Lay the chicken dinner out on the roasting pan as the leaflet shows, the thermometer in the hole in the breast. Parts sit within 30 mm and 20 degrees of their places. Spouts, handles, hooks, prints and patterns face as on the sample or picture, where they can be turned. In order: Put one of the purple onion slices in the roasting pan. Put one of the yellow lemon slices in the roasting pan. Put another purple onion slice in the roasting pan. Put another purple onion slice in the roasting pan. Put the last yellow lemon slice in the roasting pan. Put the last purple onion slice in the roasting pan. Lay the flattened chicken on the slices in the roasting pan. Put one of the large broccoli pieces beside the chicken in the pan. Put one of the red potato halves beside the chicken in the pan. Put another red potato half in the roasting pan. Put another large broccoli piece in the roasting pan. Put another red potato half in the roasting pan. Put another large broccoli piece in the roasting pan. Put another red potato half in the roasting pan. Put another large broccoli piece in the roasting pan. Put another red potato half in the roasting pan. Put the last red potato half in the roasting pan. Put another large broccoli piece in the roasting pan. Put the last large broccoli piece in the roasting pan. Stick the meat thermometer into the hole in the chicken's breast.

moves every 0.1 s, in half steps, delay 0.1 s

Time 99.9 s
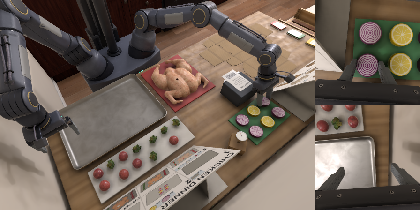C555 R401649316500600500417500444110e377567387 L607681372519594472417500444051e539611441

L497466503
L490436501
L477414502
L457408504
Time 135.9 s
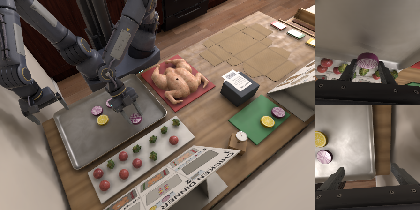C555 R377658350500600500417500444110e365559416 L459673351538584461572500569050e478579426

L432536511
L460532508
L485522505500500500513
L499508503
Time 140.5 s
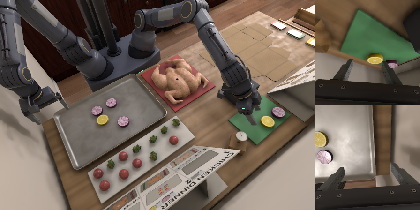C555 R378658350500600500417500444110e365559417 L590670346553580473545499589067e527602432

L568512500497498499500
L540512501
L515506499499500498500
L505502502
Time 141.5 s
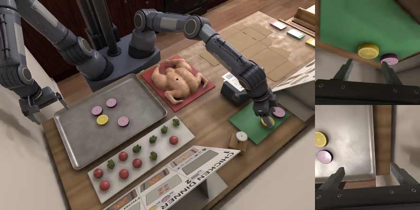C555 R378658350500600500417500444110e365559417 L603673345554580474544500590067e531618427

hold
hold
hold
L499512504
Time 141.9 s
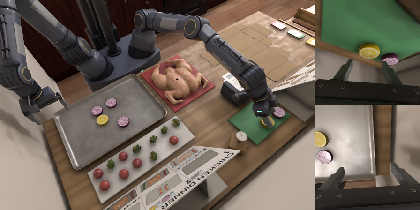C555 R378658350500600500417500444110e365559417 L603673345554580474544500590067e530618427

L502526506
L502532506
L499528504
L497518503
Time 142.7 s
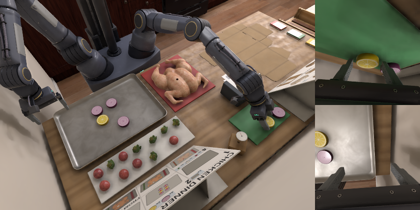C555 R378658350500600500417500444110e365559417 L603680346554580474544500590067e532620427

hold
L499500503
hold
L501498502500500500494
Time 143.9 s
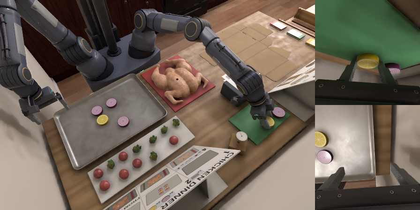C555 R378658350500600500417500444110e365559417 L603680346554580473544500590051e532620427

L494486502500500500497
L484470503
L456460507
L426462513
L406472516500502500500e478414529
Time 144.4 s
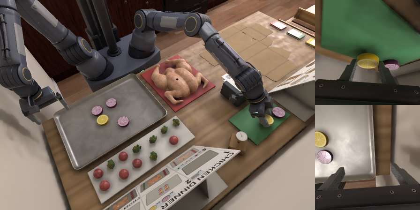C555 R378658350500600500417500444110e365559417 L599676346554580473544500590050e531613429

L395486515500504500500e474426524
L391494515500506500500
L391496517502508499500
L393496516502508499500
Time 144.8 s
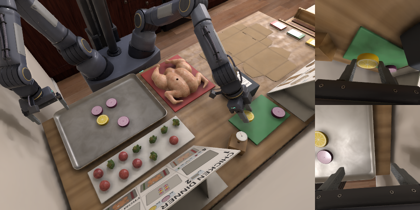C555 R378658350500600500417500444110e365559416 L577672349553580472547500588050e524595435

L391496517501508502500
L393494516501506502500
L395494515500506500500
L393494514500508500500
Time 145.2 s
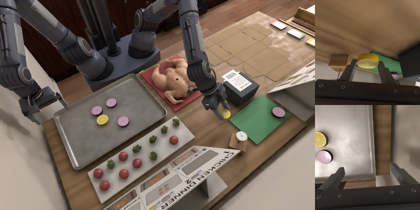C555 R378658350500600500417500444110e365559416 L554671352552580469552500586050e515584437

L391496515501508502500
L393496516501508502500
L395494515500508500500
L395494515500506500500
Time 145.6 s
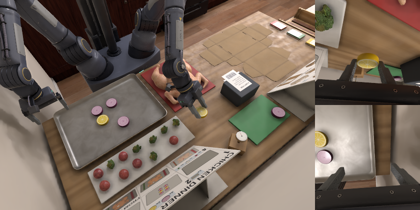C555 R378658350500600500417500444110e365559416 L530670355550580466557500582050e506577438

L395494515500506500500
L393494516500508500500
L395494515500508500500
L393496516501508502500
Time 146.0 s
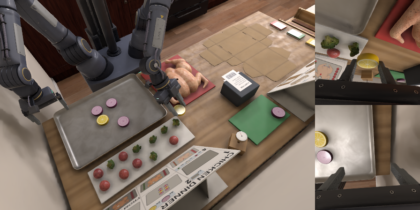C555 R377658350500600500417500444110e365559416 L507669358548580463561500579050e497573438

L395496515501508502500
L395494515500508500500
L393494516500508500500
L395496515500506500500
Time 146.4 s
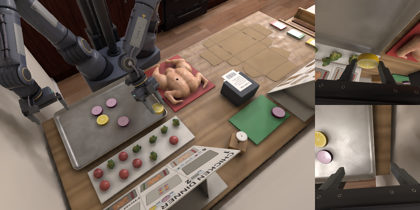C555 R378658350500600500417500444110e365559416 L484668360545580460566500575050e487572437

L393496516500506500500
L395500515500506500500
L395506515500508500500
L397520515e445522475
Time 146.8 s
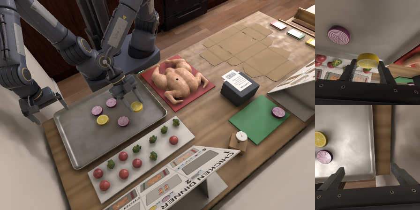C555 R377658350500600500417500444110e365559416 L461668363544580458569500572050e475572434

L406532516501504502500
L432546511
L454554508
L479542505
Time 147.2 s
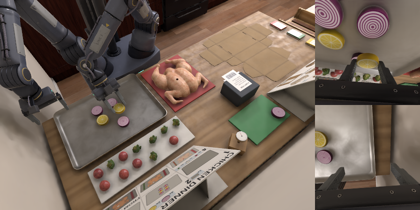C555 R377658350500600500417500444110e365559416 L441675366542580457572500570050e463578429

L493522505500500500513
L501510502
hold
hold
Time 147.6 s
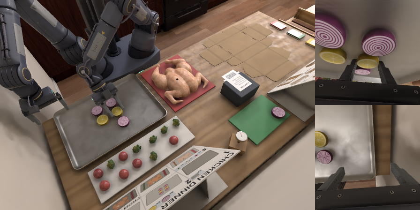C555 R378658350500600500417500444110e365559416 L438681366542580457572499570050e459581426

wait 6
L501500504
hold
L501498504
hold
hold
R505498496 L507484502
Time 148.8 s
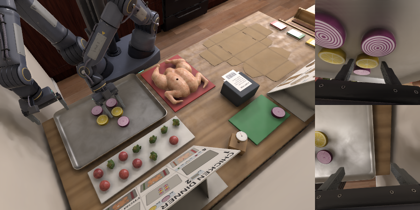C555 R377658350500600500417500444110e365559416 L438681366542580457572500570063e459581426

R511496488 L515466501
R521494474 L544454499
R529492460 L574450500500500500504
R537490449 L599458497
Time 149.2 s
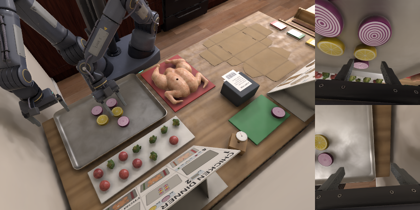C555 R380658347500600500417500444110e366560413 L442675366542580457572500570063e464577429

R540490444 L607472497500498500500
R542490439 L613480495497496499500
R544488438 L613486495
R544488438 L611490497499498498500
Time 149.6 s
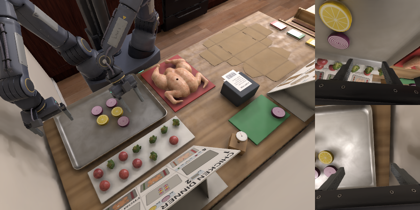C555 R388656334500600501417500444110e370562402 L465669365543580457571500571067e479571436

R543490441 L611490497499496498500
R537490449 L613490497
R532492457 L613490497500496500500
R522494471 L613490497497496499500
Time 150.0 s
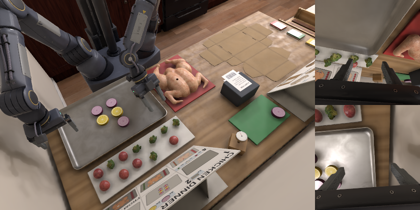C555 R397654321500600501417500444110e375566390 L490667363544579458569500572067e491569441

R513494483 L611490495497496499500
L611490497
L613490497499496498500
R501498502 L613492497499496498500
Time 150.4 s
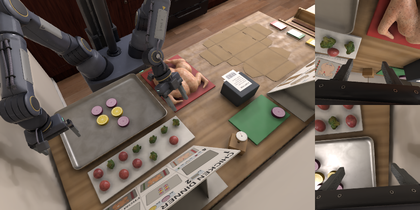C555 R400653316500600501417500444110e378568386 L514665362545579458568500574067e501570446

L613492495497496499500
L615490496497496499500
L613490497
L613490497500496500500
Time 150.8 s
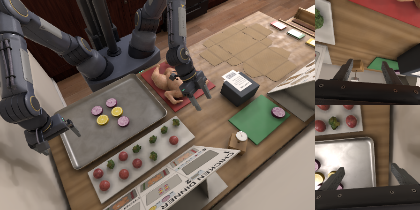C555 R401653316500600500417500444110e378568386 L539663361547578459565500576067e510572449

L611490495
L611490495497496499500
L613490497
L613492497499496498500
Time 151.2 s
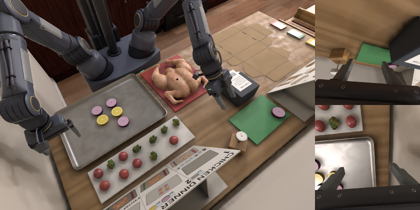C555 R401653316500600500417500444110e378568386 L564662359549578460563500577067e519578450

L611492495
L608492494497498499500
L611494497497496499500
L613502497499496496500
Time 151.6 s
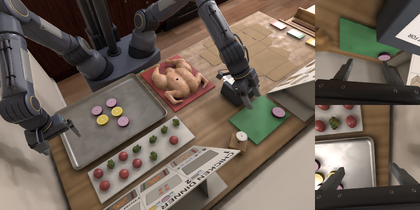C555 R401653316500600500417500444110e378568386 L588660358550578461561500579067e530588449

L608514494
L594534495499498498500
L580552498
L546550499
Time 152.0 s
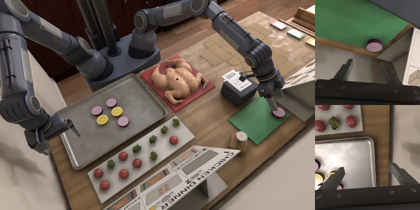C555 R401653316500600500417500444110e378568386 L612664357551577462560500580067e538606443

L519538500
L502518499
hold
hold
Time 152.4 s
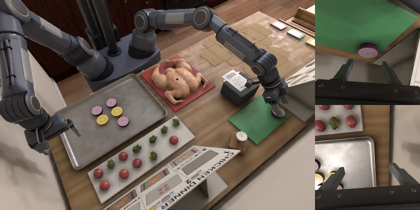C555 R401653316500600500417500444110e378568386 L619673356552577462559500580067e541616440

hold
hold
L496498501
hold
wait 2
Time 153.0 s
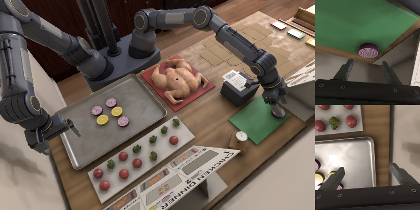C555 R401653316500600500417500444110e378568386 L618673356552577462559500580067e540615440

L499510503
L499524503
L499530503
L499528503
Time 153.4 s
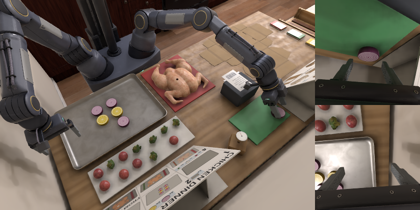C555 R401653316500600500417500444110e378568386 L618677356552577462559500580067e541616440

L499516503
L499506503
L499500503
L499500503
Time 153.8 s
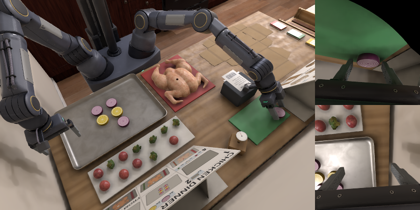C555 R401653316500600500417500444110e378568386 L618680356552577462559499580067e541618440

L499500503500500500494
hold
hold
hold
L498498501498500501494
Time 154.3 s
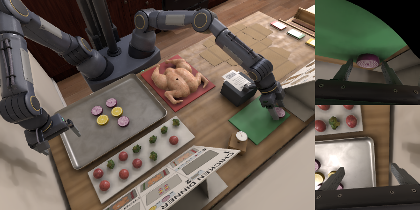C555 R401653316500600500417500444110e378568386 L618680356552577462559499580062e541618440

hold
L499498503500500500494
hold
L499498503500500500496
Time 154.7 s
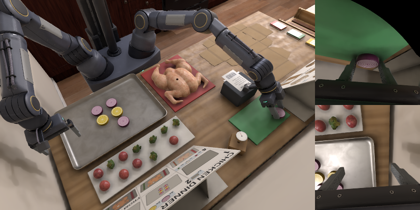C555 R401653316500600500417500444110e378568386 L618680356552577462559500580052e541618440

hold
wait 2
L494482502500498500497
L484466501
L454452497
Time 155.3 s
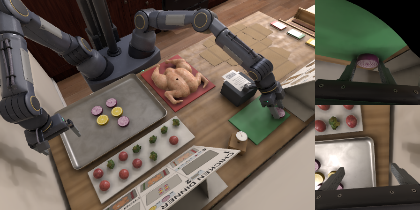C555 R401653316500600500417500444110e378568386 L618679356552577462559500581051e541617440

L422452495500502500500
L399460495
L391476496500502500500e461426509
L388488495500502500500e459438504
